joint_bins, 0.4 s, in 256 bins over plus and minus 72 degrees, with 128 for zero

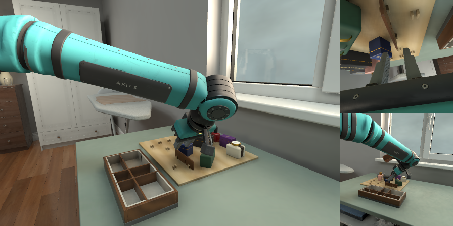R joints 5 25 82 40 89 -115, 857 70 68, -15 66 -74, -97 -22 0, 26. Camera 685 -451 297, 24 94 -23, 97 -26 -3

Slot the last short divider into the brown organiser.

129 129 129 128 127 126 60
